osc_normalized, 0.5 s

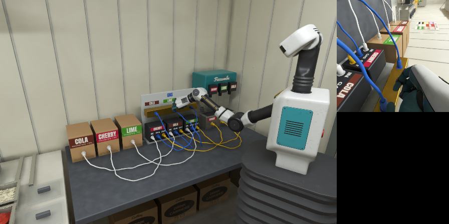R 733 -288 235, 68 -35 -65, 46 89 -1, 12, tips 17 28 107, 18 66 107, 7 44 74, -10 40 66, -22 39 59. Base. Camera -40 924 753, 53 -77 -35, -82 -57 0

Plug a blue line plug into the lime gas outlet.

[-0.387, 0.368, 0.334, 0.000, 0.000, 0.000, 0.75, 0.000, 0.000, 0.000, 0.000, 0.000, 0.000, 0.000, 0.000, 0.000, 0.000, 0.000, 0.000, 0.000, 0.000, 0.000, 0.000, 0.000, 0.000]
